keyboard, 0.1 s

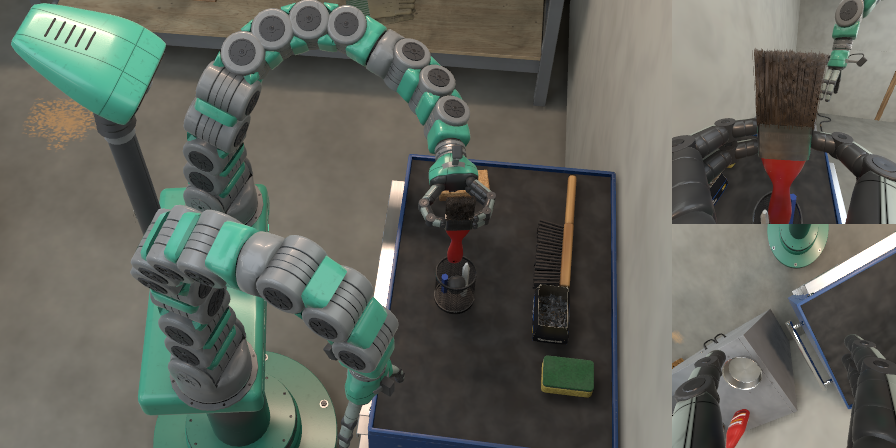R -24 1476 681, 0 100 0, 57 0 82, 126, tips 0 -75 146, 12 74 147, -12 74 147. L 149 1444 1021, 4 7 -100, -100 -1 -4, 45, tips 0 32 130, 12 -30 131, -12 -30 131. Camera 2661, -4 81 58, 100 5 0

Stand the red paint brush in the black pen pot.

L> f9 x15
